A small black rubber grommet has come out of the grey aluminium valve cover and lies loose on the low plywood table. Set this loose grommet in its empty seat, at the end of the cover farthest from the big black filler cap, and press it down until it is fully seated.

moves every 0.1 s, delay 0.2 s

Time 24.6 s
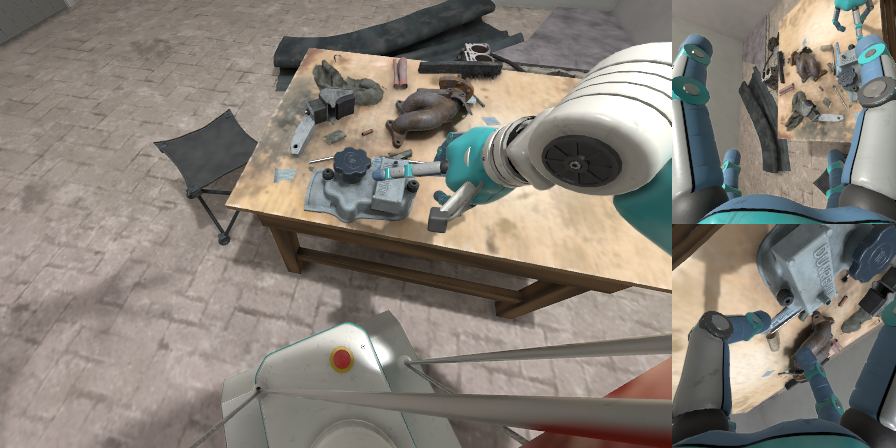C560 R538572313487584552501447585034t500477623i596500608m500524623r404500608e596534234 L453485302580543541532526409126t500573623i573500623m500427623r427500623e384511235

hold
hold
hold
hold
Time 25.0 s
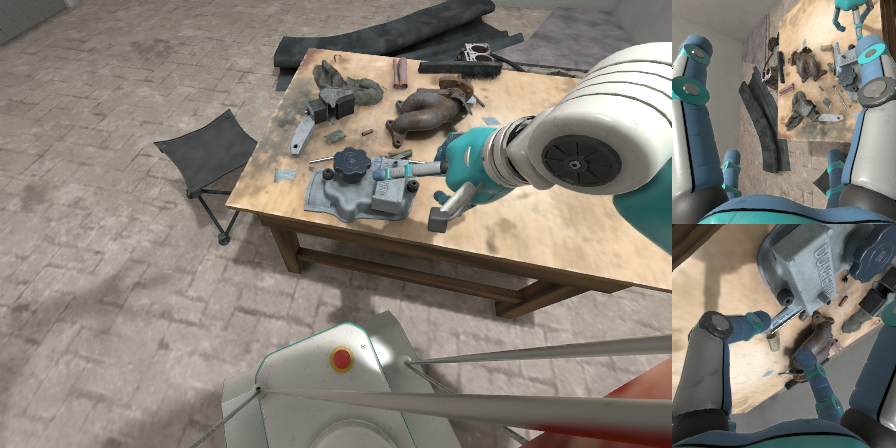C560 R538572313487584552501447585034t500477623i596500608m500524623r404500608e596534234 L453485302580543541532526409126t500573623i573500623m500427623r427500623e384511235

done
